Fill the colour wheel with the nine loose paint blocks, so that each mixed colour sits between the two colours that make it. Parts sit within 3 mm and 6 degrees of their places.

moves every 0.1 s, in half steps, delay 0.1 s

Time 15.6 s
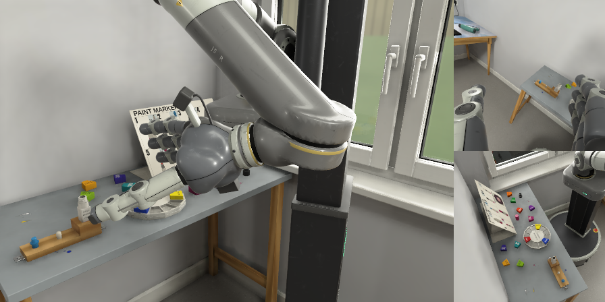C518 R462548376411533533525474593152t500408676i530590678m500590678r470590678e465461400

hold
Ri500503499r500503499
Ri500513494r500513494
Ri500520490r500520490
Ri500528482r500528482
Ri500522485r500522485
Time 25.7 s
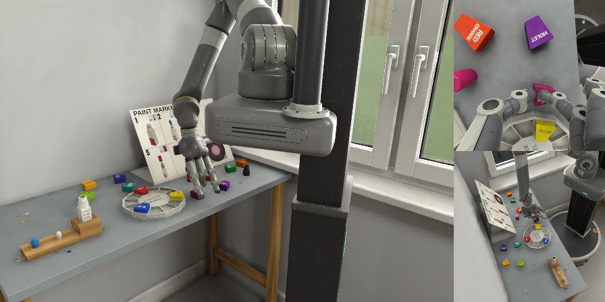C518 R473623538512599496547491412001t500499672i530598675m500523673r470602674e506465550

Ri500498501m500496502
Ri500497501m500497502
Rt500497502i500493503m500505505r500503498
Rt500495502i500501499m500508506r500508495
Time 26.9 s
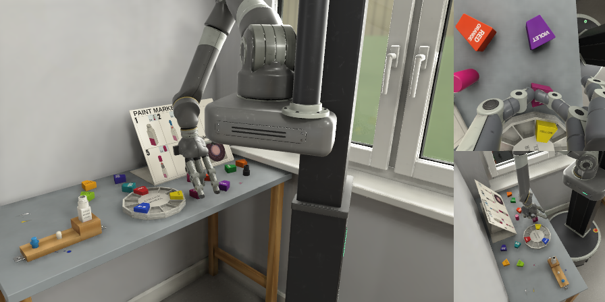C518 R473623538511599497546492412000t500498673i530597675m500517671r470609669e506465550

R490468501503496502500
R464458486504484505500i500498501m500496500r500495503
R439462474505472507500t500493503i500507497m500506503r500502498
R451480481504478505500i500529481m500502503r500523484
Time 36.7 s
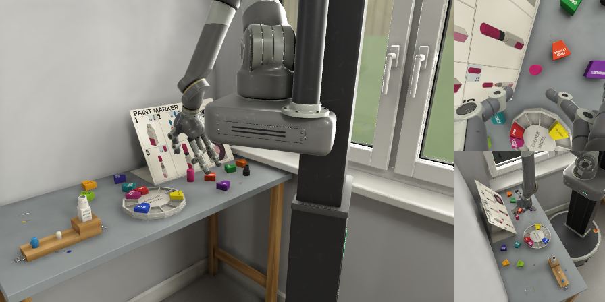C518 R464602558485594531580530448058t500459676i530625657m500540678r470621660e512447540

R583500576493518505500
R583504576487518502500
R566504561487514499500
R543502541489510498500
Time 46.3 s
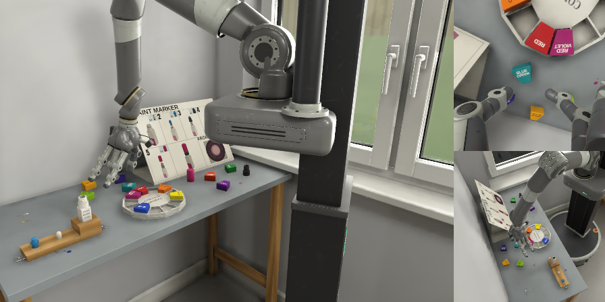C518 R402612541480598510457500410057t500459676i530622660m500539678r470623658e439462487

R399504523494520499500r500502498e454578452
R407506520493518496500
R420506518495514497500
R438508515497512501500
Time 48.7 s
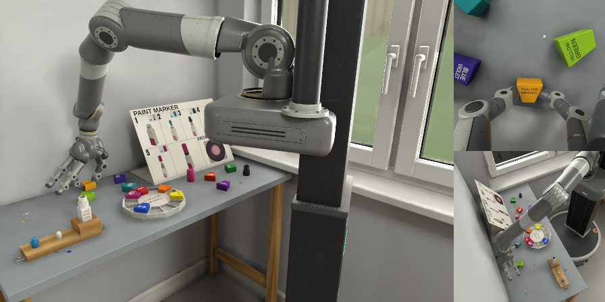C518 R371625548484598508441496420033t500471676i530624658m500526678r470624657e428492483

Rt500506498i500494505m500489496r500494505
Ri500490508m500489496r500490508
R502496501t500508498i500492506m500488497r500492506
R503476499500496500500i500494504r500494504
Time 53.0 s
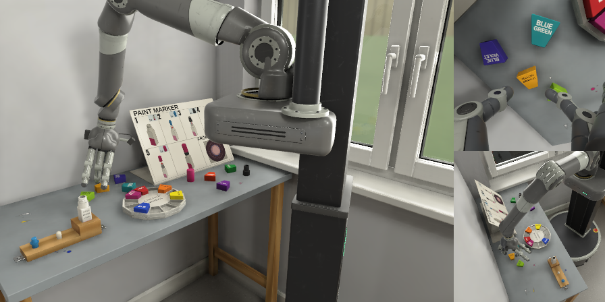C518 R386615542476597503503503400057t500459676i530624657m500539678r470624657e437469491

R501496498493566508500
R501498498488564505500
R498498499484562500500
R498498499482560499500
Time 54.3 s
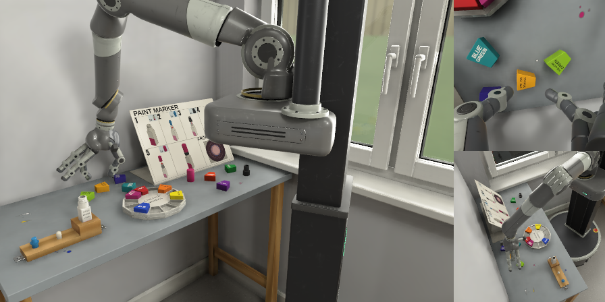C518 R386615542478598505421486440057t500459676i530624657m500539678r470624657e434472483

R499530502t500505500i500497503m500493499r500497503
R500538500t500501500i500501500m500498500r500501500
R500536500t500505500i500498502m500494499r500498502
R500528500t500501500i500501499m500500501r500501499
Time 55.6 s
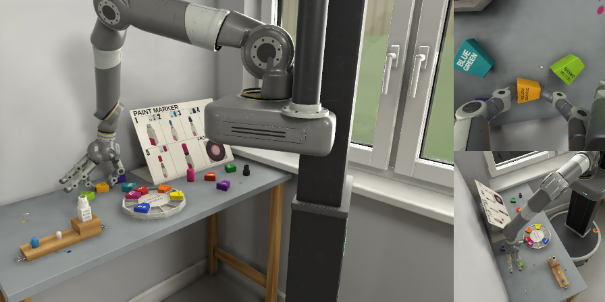C518 R386625542478598505422486440040t500466676i530621660m500530678r470621660e432479486

R503476499i500492506r500492506
R510456499t500510497i500492506m500486496r500492506
R540454491502498501500i500492506r500492506
R571466481505496503500i500492505r500492505
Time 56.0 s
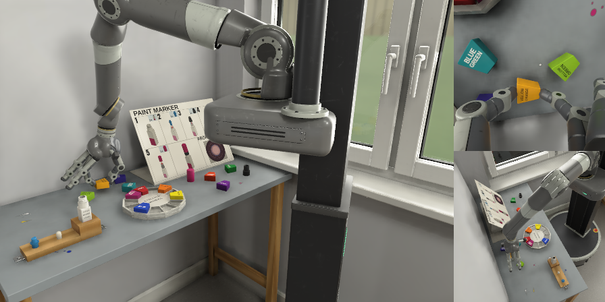C518 R388618542478597506422486439037t500468675i530613667m500528677r470613667e434472485

R581478480507496504500t500510498i500494504r500494504e540430527
R580486482505496503500i500498501r500498501e533446523
R582490483505496503500i500497502r500496502e523462509
R589494478503496502500e513474494
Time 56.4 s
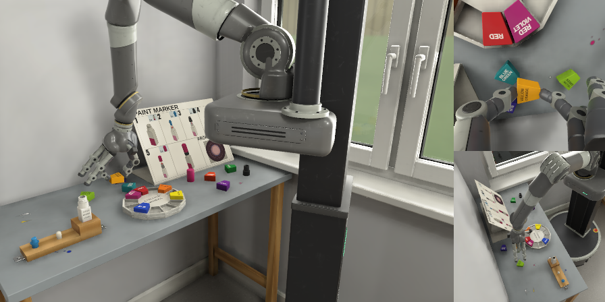C518 R403614538475596509424486437037t500468676i530606671m500528677r470606671e440461489

R599496476502496501500
R601498477501494498500r500496502
R600500479498494496500
R597502480493494496500r500496502
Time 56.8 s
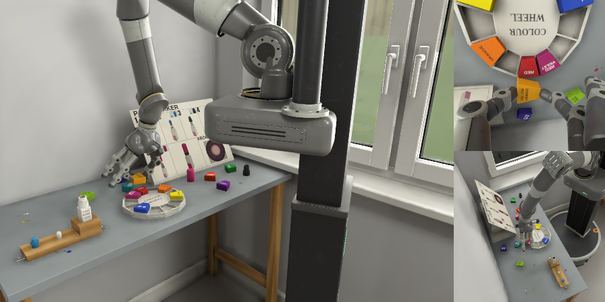C518 R427613533474596510426487434037t500468676i530604673m500528677r470602673e442456486

R592504481493494496500e503502515
R579506483494496494500r500497501e501510514
R565510484494496494500e498510515
R550512490i500501499r500497501
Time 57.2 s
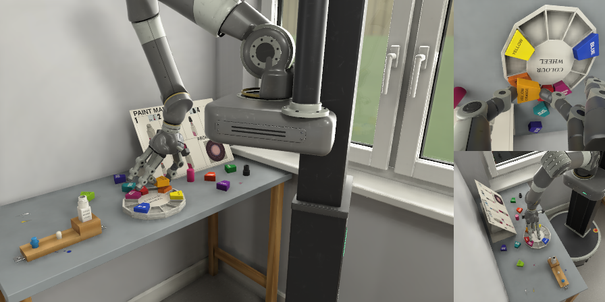C518 R446614529477597505429486431037t500468676i530603673m500528677r470598675e443457490

R536512493
R516508496498500499500
Ri500498501r500498501
R500500500
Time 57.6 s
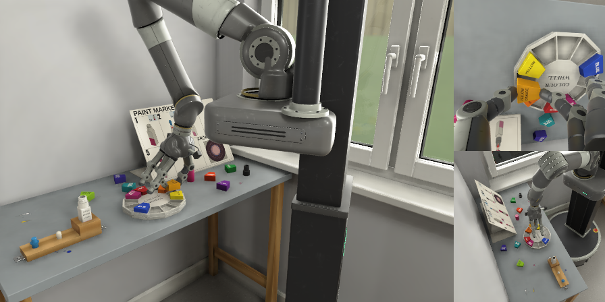C518 R452616527478597503429486431037t500468676i530604672m500528677r470596676e442459492

Ri500496502
R500500500
R500504500500498500500
R500510500i500497501
R500512500500498500500
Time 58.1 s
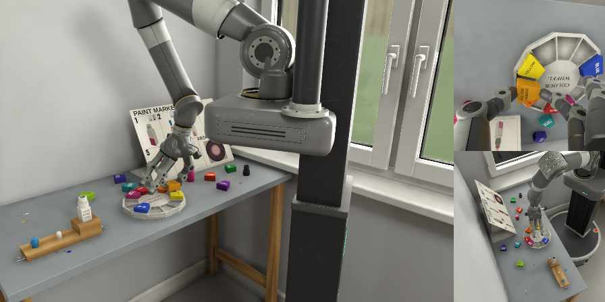C518 R452617527478597503429486431037t500468676i530600674m500528677r470594676e442460492

R500512500
R500510500i500497501
R500510500
R500510500
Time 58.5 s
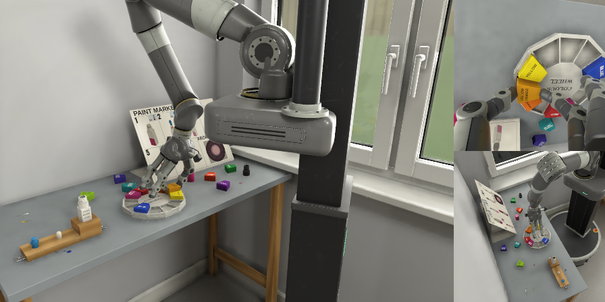C518 R452619527478597502430486430037t500468676i530597675m500528677r470594677e441463493

R500510500
R500510500
R502508501
hold
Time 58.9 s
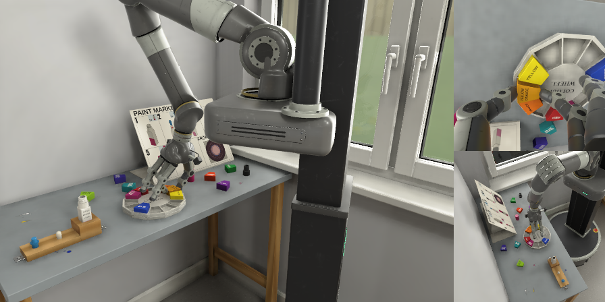C518 R452622527478597502430486430037t500468676i530595676m500528677r470594677e440465493

R500500500
hold
hold
hold
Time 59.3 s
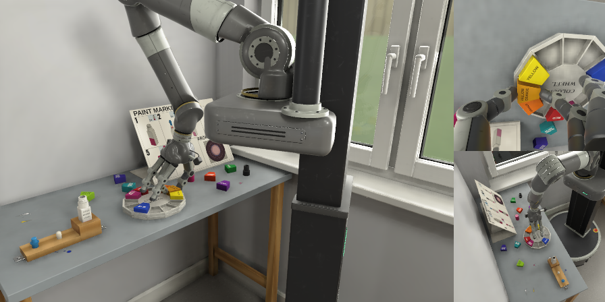C518 R452622527478598503430486430037t500468676i530595676m500528678r470594677e440465493

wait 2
Rt500506498m500492498
Rt500501500m500498500
Rt500499500m500501500
Rt500497500m500502500
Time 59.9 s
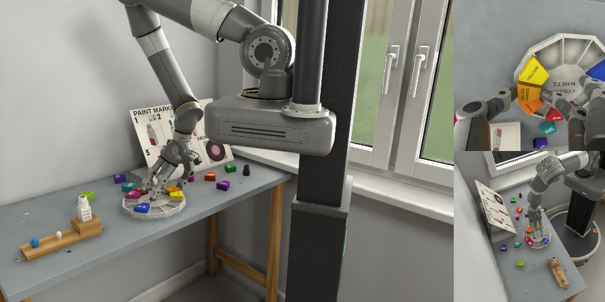C518 R452622527478598503430486430039t500468676i530595676m500530678r470594677e440465493

Rt500496500m500503499
Rt500495500m500503499
Rt500495500m500503500
hold
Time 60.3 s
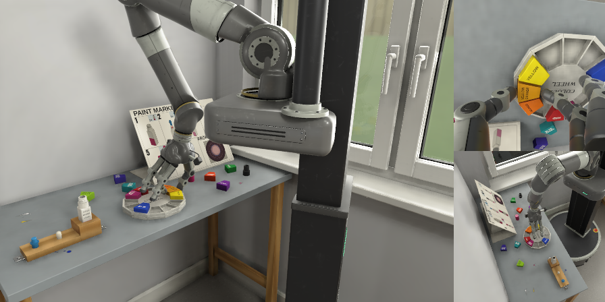C518 R452622527478597502430486430046t500464676i530595676m500533677r470594677e440465493

R500492500t500494500i500510495m500506500r500510495
R503472499t500496500i500517491m500505500r500519490
R515458506501498498500i500517490m500505500r500523486
R542462520503494495500i500516489r500519487
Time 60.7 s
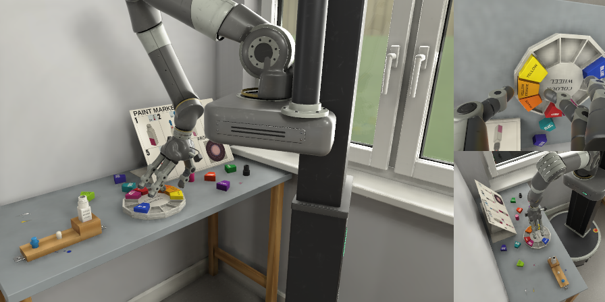C518 R453618527478598503430486430055t500459676i530607670m500538678r470607670e441462493

R567474532505490491500i500514489r500510492
R578484536503488490500r500508493
R585490537503488490500i500507494e503514527
R588496539502488489500
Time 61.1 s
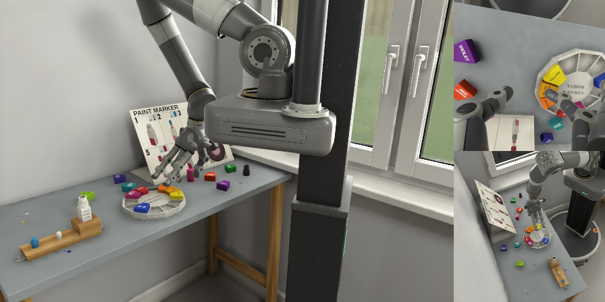C518 R471612535484599504436493424057t500459676i530622658m500539678r470623659e444459497

R585500540498488487500
R581502540496488486500r500501499
R572504535494490487500i500501500
R562506529494492490500
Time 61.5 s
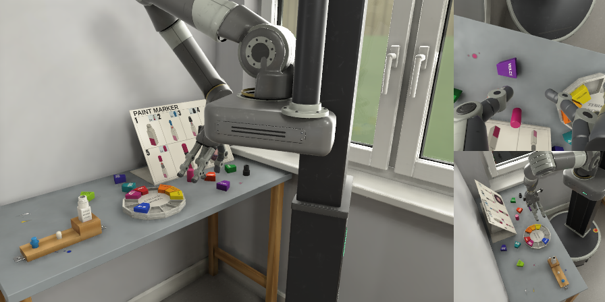C518 R489612544493600500443496418057t500459676i530625657m500539678r470624657e446464507

R550508525495494493500e503530532
R538512518497494494500
R526512511499496495500
R511506504
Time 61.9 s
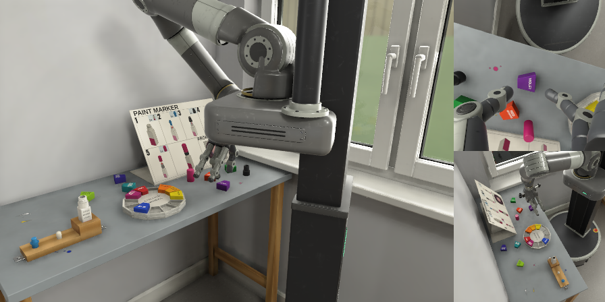C518 R498615548498600497447496416057t500459676i530625657m500539678r470625657e447470513

R503502502
hold
hold
R497514501t500501500m500499500
R496528500t500504500i500498501m500495500r500498502
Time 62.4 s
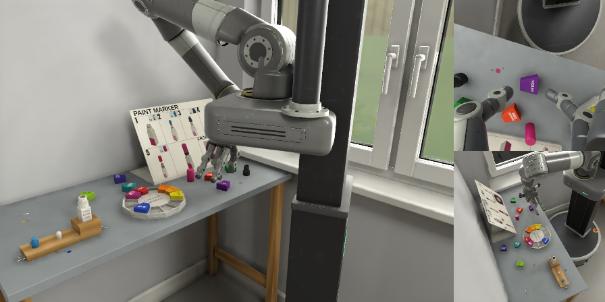C518 R498615548498600497447497416057t500459676i530625657m500539678r470625657e447472514

R496534500500498500500t500503500i500499500m500497500r500501500
R496534500m500497500r500500501
R498528499t500506499i500501499m500492498r500495504
R500518500t500501500i500505495m500498500r500499500
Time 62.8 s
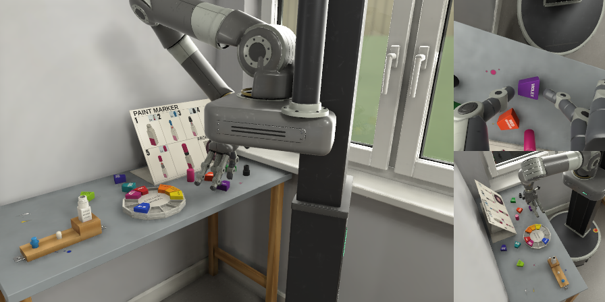C518 R497622548498600497447496415051t500461676i530619662m500536678r470625657e446476516

R500508500t500504499i500504497m500494499r500498501
Rt500504501i500506495m500498502r500504497
Rm500497501
Rm500497501
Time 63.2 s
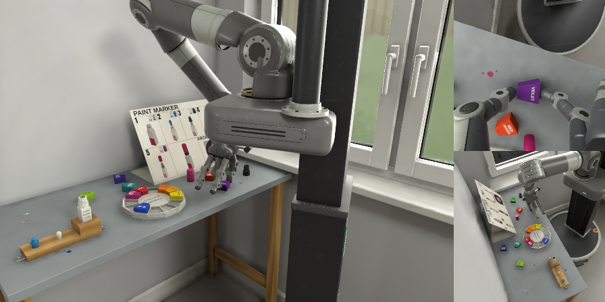C518 R497625548498600497447496415041t500465675i530623659m500530678r470624657e446479517

Rt500501500m500495500
Rt500502499m500497499
Rt500506499i500498501m500492498r500497502
Rt500510498i500494505m500487496r500493506
Rt500510497i500490508m500486495r500492507
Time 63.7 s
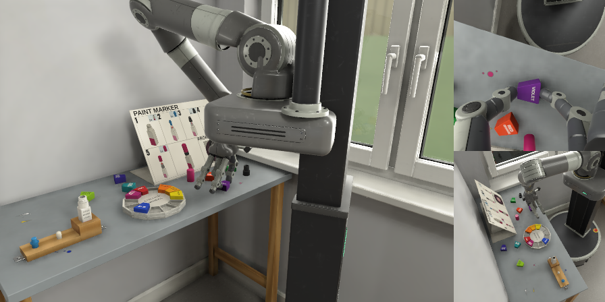C518 R497625548498600497447496415038t500467676i530622659m500528678r470623658e446479517

R500496500t500510497i500492506m500485495r500492506
R500476500t500510497i500494504r500492506
R495456497500502500500i500498502m500485496r500492506
R470446485500508500500r500492505e496446456
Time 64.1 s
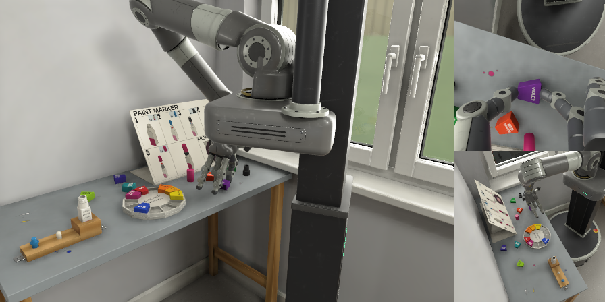C518 R497622548498600497447497415036t500468676i530608670m500528678r470614665e446477516

R444450472502516501500i500502499r500492505e490438434
R425462461505522503500e491440428
R415472455504524505500i500499501r500493504e494444427
R410480452504526505500
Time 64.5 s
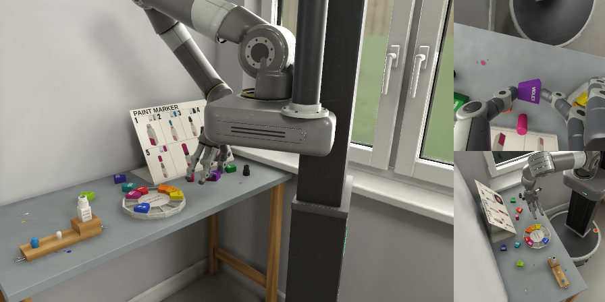C518 R484611541496600500436498423036t500468676i530608670m500528678r470605671e445460500

R410488452504526505500r500494503
R409492454503526506500
R409494454500526504500r500497501
R409496454498524503500r500497501e505474452
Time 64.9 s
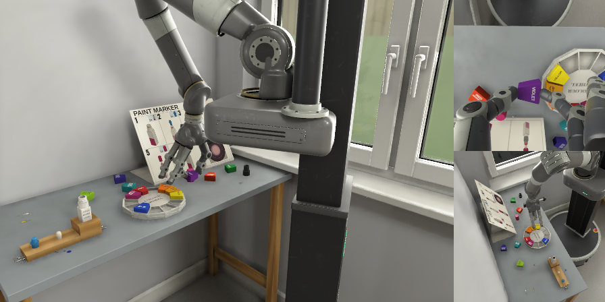C518 R464609531493600504422497438036t500468676i530607671m500528678r470599675e445452486

R409498454497524501500r500496501e502482457
R412502456496524500500
R416504461494524499500
R420508463492522498500
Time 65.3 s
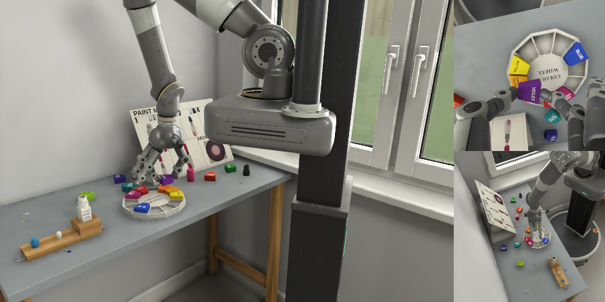C518 R446609522493600504413496452036t500468676i530607671m500528678r470595676e445449480

R419510460493522496500
R427514462495522497500
R437518468497518498500
R455522478497514501500
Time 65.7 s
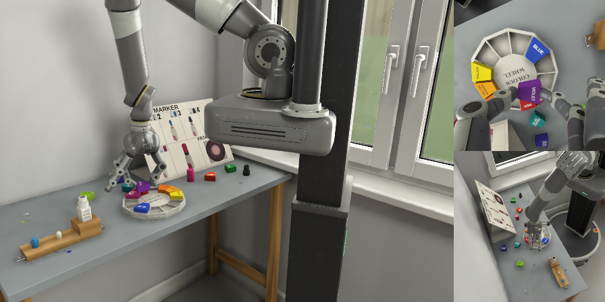C518 R428611513496600500406496467036t500468676i530607671m500528678r470594676e441453471

R469524486497510501500
R483516493
R493506496
R498500499
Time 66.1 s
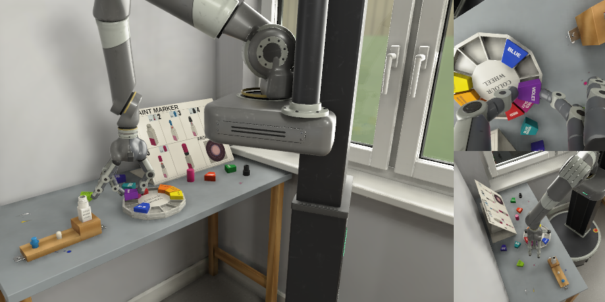C518 R421616510497600499403497474036t500468676i530607671m500528678r470594676e438459467

hold
hold
R500502500500502500500
R499506502
